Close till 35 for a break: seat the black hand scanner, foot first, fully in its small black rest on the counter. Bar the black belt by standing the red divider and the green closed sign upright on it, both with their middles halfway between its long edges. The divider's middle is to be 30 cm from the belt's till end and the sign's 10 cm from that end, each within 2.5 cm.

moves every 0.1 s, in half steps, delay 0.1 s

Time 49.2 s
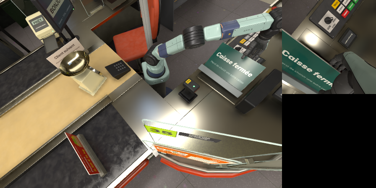C562 R618692396450576458559565548060t515509625i521584625m504584625r487585622l472587609e535642397

R433472470524500473500
R445486480520500475500
R453490485518500479500
R460492485515500482500
R470494487513500486500
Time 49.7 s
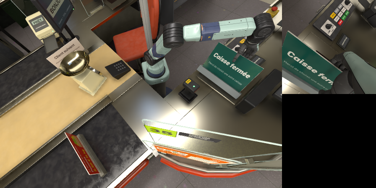C562 R606688391467590472569544557060t515509625i521584625m504584625r487585622l472587609e511632394

R482496492
hold
R499500498502500499500
R500500500
hold
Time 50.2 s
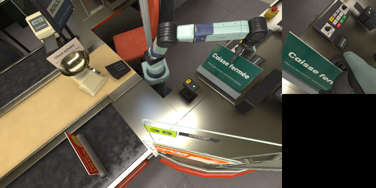C562 R604687390470592475571539559060t515509625i521584625m504584625r487585622l472587609e507631393

hold
R501500502501498502500t500511500i500488500m500488500r501488500l500487500
R499502503502494504500
R499504503504492503500t500511500i500488500m500488500r500488499l500488500
R498504501504492503500t500510500i500488500m500488500r500487499l500488500
Rt500510500i500489500m500488500r500487500l500488500
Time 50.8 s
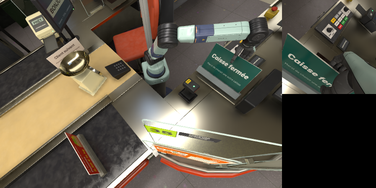C562 R603688390470592475568539563034t515521625i521570625m504570625r487571621l472572609e508632392

Rt500511500i500489500m500489500r500489500l500493500
Rt500507500i500495500m500494500r500495500l500495500
R500500500t500505500i500496500r500498500
Rt500502499i500499500
Rt500505500i500495500m500495500r500495500l500495500
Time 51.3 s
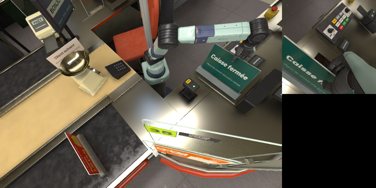C562 R603688390469592475567539563012t515532625i521560625m504559626r488560622l472562609e508632392

Rt500506500i500495500r500495500l500494500
Rt500505500i500495500m500494500r500495500l500494500
Rt500506500i500494500m500494500r500495500l500494500
Rt500506500i500495500r500495500
Rt500506498i500497499m500499499r500494500l500496500
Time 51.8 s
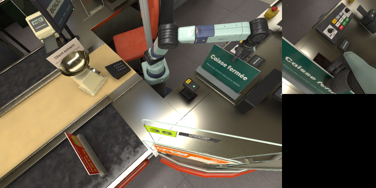C562 R603688390469592475567539563001t515537626i521554626m504553626r487553622l472554610e508632392

Rt501514494i499494497m501498497
Rt502521490i499491495m501496496r500497498
R496488497503500496500r501496498e490500494
R489464492508502489500t502520492i499489496m500494498l500498500
R480438484511508483500
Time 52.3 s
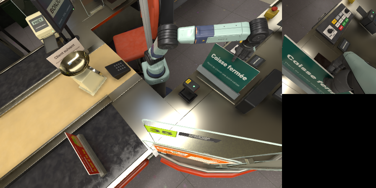C562 R603686390472593477568536564000t516540624i521555625m504553625r488550622l472551610e506632391

R471416480512516480500i499488495r500498499
R463400475509524479500m500496498
R455392472506532481500
R449394469503538485500
R446404468502542487500
